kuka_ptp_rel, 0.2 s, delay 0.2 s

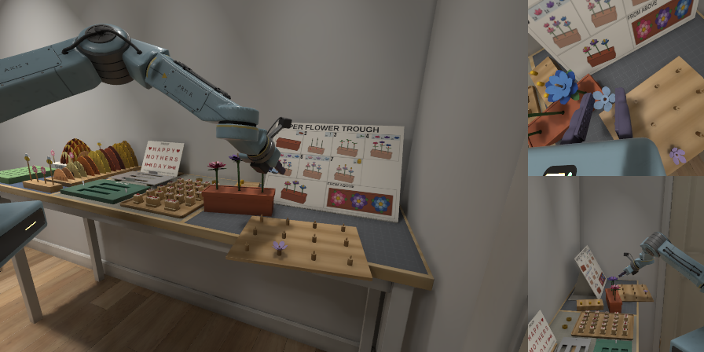R joints -20 61 -50 83 -51 -68 -87, 784 6 936, 67 39 -63, 51 -86 1, 32. Torso joints 508. Camera 538 -556 1084, 33 91 -26, 94 -34 2

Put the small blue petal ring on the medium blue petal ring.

PTP_REL {A1 0.45, A2 -0.75, A3 1.43, A4 -1.30, A5 -1.72, A6 -3.86, A7 -0.63}
GRIP(31.5)
